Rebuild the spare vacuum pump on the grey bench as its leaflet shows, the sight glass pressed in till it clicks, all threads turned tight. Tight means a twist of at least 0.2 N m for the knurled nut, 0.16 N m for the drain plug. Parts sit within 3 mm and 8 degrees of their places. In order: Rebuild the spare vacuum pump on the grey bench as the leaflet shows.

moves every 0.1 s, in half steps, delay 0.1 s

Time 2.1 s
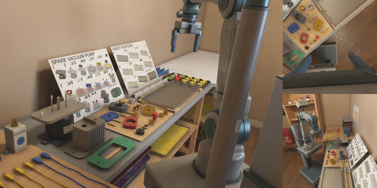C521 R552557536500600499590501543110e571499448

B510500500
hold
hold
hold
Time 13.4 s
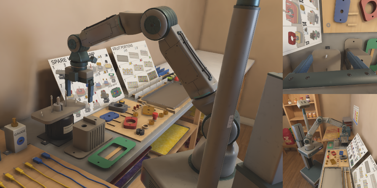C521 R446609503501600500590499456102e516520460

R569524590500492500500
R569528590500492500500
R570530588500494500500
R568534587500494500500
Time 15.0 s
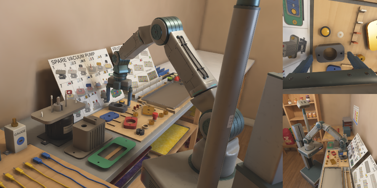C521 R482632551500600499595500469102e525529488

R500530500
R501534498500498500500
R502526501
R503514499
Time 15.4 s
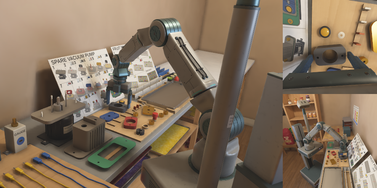C521 R482637551500600499595500469102e524531490

hold
R500500500
hold
R500500500500500500460
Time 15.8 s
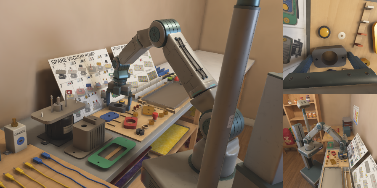C521 R483639551500600500595500469102e524532490

R500500500500500500460
R500500500500500500460
R500500500500500500490
R500496500500500500490
R499480497500500500490
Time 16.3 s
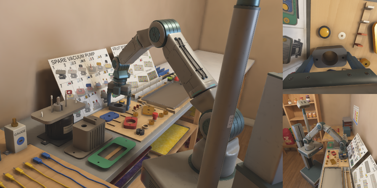C521 R483639551500600499595500469092e524532490

R495460493500498500500
R484440479502488501500
R470428461500478500500
R456426445500470500500
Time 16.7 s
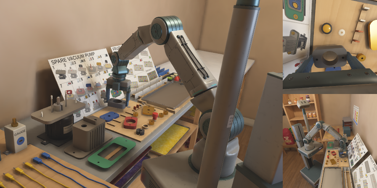C521 R480629547500600500597500477092e525527485

R449426437500466500500
R447430431500462500500
R447432431500462500500
R446436429500460500500
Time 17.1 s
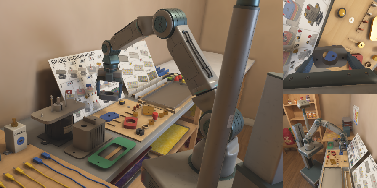C521 R469615533500600500600500503092e526520476

R446438429500460500500
R444438428500460500500
R442440427500460500500
R443442425500460500500
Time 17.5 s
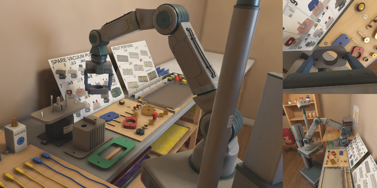C521 R459604520500600500596500528092e526518471

R442444424500460500500
R442446424500458500500
R440450423499458502500
R441454422499456502500
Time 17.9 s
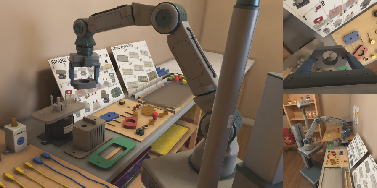C521 R445592502500600500581500559092e523517464

R441458422500456500500
R442468424500458500500
R446480429500462500500
R457502443499470502500
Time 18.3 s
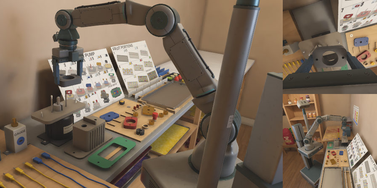C521 R434586488500600500562500578092e519519462

R469518458499478502500
R484526479500488500500
R494522490500494500500
R501512498
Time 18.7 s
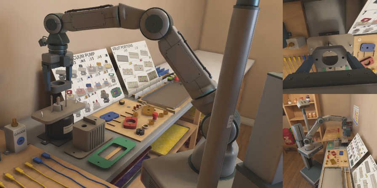C521 R428591480500600500550500586092e513522460

hold
R502496501
hold
hold
R502500501498500499500
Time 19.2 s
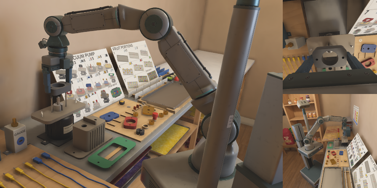C521 R428592480500600499550500586092e514522460

R502506501
R502508501
R503508499501500498500
R500504500
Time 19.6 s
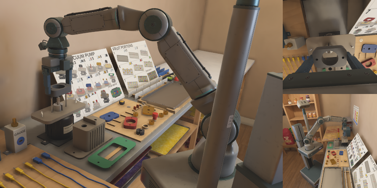C521 R429594481501600499550501586092e513523460

R500502500
hold
R502496501
hold
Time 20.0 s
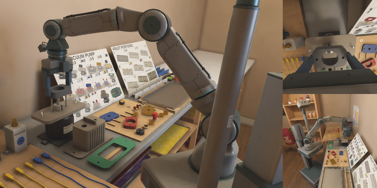C521 R429595481501600499550500586092e513523460

hold
R501512498
R501530498
R501540498
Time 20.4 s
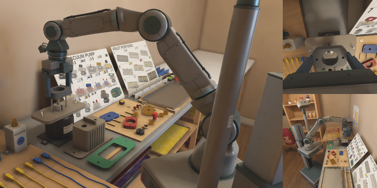C521 R429599480501600499550500586092e512523460

R502540501
R502540501
R502540501
R501532498
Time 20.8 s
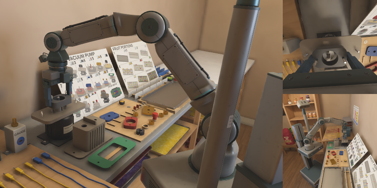C521 R429608481501600499550500586092e511525461

R501522498
R501508498
R502500501
hold
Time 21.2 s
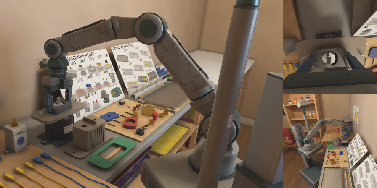C521 R429611481501600499550500586092e510526462

hold
hold
R500500500500500500510
R500500500500500500508
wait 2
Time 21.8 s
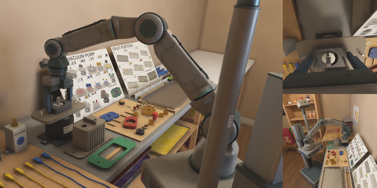C521 R429611481501600499550500586100e510526462

R503496499
R503480499
R500458500
R500438500
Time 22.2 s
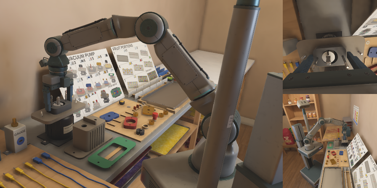C521 R429607481501600499550500586100e511525461

R500426500
R505420503
R513426511
R537458534
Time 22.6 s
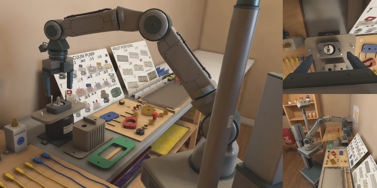C521 R430592481501600499550500586100e514522460

R561492557
R578516572
R581526576
R579532575
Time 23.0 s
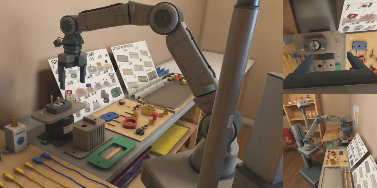C521 R444593495501600499550500586100e524516464

R578534572
R578536572
R576538571
R576540571502500501500
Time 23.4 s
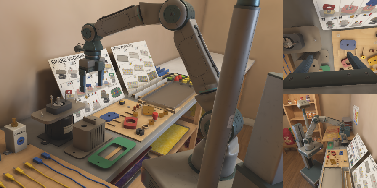C521 R460601510501600499550501586100e531513469

R576540571
R576540571
R576542571
R577546569
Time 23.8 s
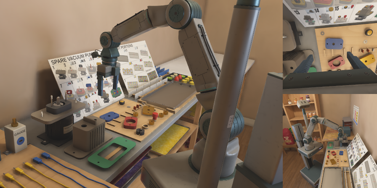C521 R475609525500600499550500586100e537513474

R575546569500500500500
R575548570
R573548569
R569550563
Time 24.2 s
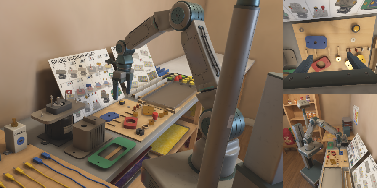C521 R491619539500600499550501586100e541516482

R563548558
R552544548
R541538538
R526534524
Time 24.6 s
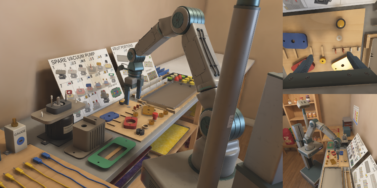C521 R501628549500600499550501586100e543519488

R515526514
R508516506
hold
hold
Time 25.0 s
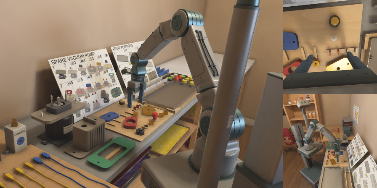C521 R504632552500600499550501586100e543522492

hold
R500498500500500500460
R500498500500500500460
R500500500500500500460
R500500500500500500460
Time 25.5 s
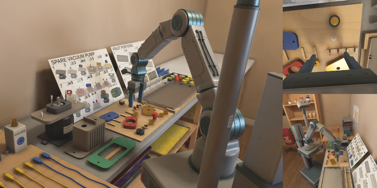C521 R504632552500600499550501586067e543522492

R500500500500500500460
R500500500500500500486
R500502500
R500510500
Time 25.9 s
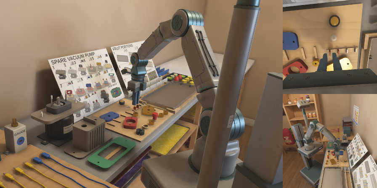C521 R504632552500600499550501586014e543522492

R500518500
R500522500
R500518500
hold
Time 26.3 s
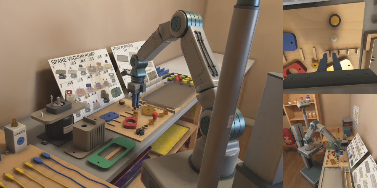C521 R504636552500600499550501586014e542523494

hold
hold
R500500500500500500485
hold
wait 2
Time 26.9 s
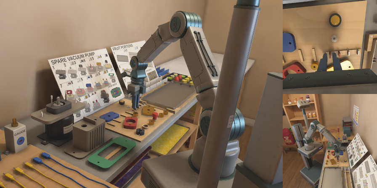C521 R504636552500600499550501586014e542523494

hold
hold
R498488499
R497470496
